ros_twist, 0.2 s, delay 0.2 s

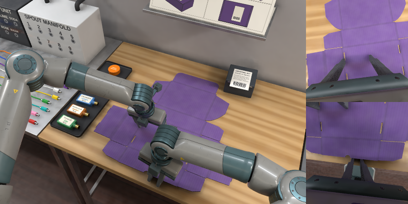R 471 -32 875, 0 15 -99, -8 -99 -15, 23. L 661 71 877, 27 0 -96, 1 -100 0, 95. Base. Camera 58 -248 1785, 60 31 -74, 44 -90 -2

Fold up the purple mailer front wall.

right_twist: {linear: {x: 0.008, y: 0.002, z: 0.072}, angular: {x: 0.02, y: -0.55, z: 0.26}}
right_gripper: {position: 0.024}
left_twist: {linear: {x: 0.002, y: 0.000, z: -0.001}, angular: {x: 0.00, y: 0.00, z: 0.00}}
left_gripper: {position: 0.096}
cmd_vel: {linear: {x: 0.002, y: 0.000}, angular: {z: 0.00}}
